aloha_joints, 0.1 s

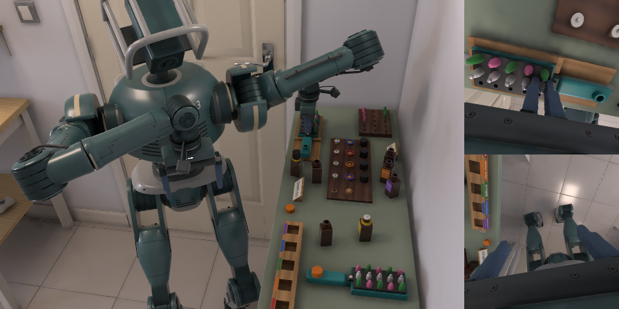R joints 107 12 -78 113 -68 97 -76, 288 18 241, 0 0 -100, 0 -100 0, 110. L joints 145 58 67 132 89 53 48, -111 459 46, -1 2 -100, 90 -43 -2, 10. Torso joints 372. Base. Camera 1098 -28 952, -78 14 -61, 23 97 -7
[2.522, 1.020, 1.175, 2.312, 1.554, 0.927, 0.831, 0.09, 1.876, 0.204, -1.360, 1.965, -1.187, 1.697, -1.325, 1.00, 0.372, 0.000, 0.000, 0.000]

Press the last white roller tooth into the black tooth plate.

[2.518, 1.017, 1.174, 2.313, 1.541, 0.931, 0.839, 0.18, 1.878, 0.205, -1.357, 1.963, -1.184, 1.699, -1.326, 1.00, 0.372, 0.000, 0.000, 0.000]
